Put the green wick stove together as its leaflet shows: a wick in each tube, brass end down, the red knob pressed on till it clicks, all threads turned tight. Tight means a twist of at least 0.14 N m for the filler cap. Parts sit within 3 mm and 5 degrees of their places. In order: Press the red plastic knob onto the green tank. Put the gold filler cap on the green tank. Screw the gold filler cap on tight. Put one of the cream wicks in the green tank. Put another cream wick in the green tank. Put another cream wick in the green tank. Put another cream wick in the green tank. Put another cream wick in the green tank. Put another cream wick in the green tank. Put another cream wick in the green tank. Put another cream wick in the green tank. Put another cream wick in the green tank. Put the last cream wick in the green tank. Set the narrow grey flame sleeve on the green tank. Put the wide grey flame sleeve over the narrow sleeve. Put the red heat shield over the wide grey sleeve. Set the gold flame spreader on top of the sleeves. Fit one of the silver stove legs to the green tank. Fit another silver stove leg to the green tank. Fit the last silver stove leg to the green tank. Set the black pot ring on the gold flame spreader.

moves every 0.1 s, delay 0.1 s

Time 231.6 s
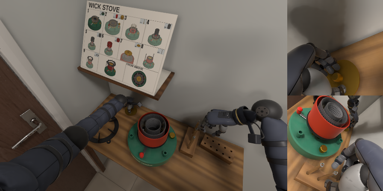C546 R568631324500600500412500548013t515526624i516565625m506544574r490540566l479539560e601616246 L476682396500600500479500402027t515474624i521433625m504432625r488433622l472430609e439607304

Rt500502500i500497499m499500500 Lt500496500i500505500m500504500r500506500l500505500
Rt499500500i499502500m500500501 Lt500496500i500505500m500504500r500506500l500505500
Lt500496500i500505500m500504500r500506500l500506500
Lt500496500i500505500m500504500r500506500l500506500
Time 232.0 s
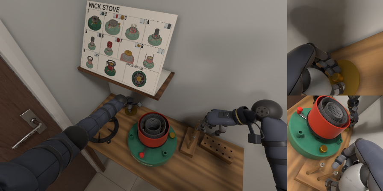C546 R568631324500600500412500548012t515527624i515565625m506543575r490540566l479539560e601616246 L476682396500600500479500402017t515469624i521438626m504437625r488440622l472436609e439607304

Lt500496500i500506500m500504500r500506500l500506500
Rm500500499 Lt500496500i500502500m500504500r500506500l500506500
Lt500501500i500500499m500504500r500505499l500506500
Li500500499m500505500l501505500
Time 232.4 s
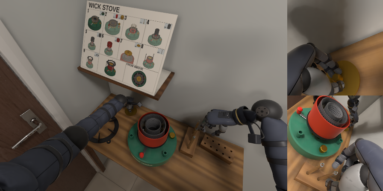C546 R568631324500600500412500548012t515527624i515566625m506544574r490540566l479539560e601616246 L476682396500600500479500402013t515469625i521441625m504441625r488448622l472445610e439607304

Lt500492498i500506499m500500499r500500499l501501500
Lt501483495i500510498m500501499r500499500
Li500508498
L500495500t502485495i499509496m500504498
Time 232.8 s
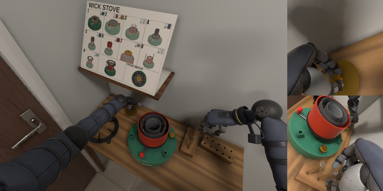C546 R568631324500600500412500548012t515527624i515566625m506544574r490540566l479539560e601616246 L476682396500600500479500402010t515465624i522442626m504440625r488448621l473445610e439607304

L500487499i499510497
L498476493i499510497m500505498
L494465482
L490459471t502485495i498510496m501506498e456506481
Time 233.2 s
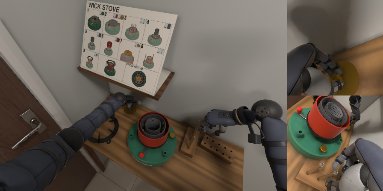C546 R568631324500600500412500548012t515527624i515566625m506544574r490540566l479539560e601616245 L475673392500600500479500402009t515465624i522443626m503440625r488448621l473445610e430610300

L488459464t502483494i498511495m501506497
L488461459t503481493i499512495m501507497
L490462457i499512495
L493463456
